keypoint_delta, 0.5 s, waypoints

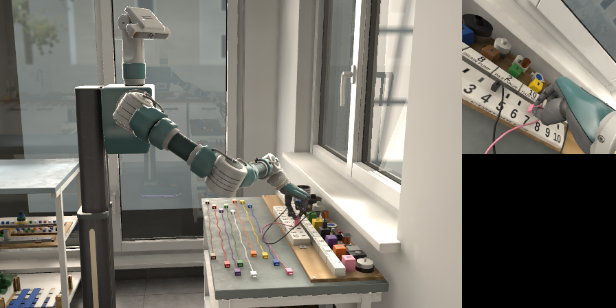R 241 560 1631, 6 100 1, 99 -6 11, 0, tips 16 38 123, 17 54 125, 6 44 67, -10 41 60, -22 40 54. Base. Camera 1434, 0 20 98, 100 -1 0

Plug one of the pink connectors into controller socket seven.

R502500501488499498505499499t500490501i499510500m500499506r500499506l500499503 B500500501
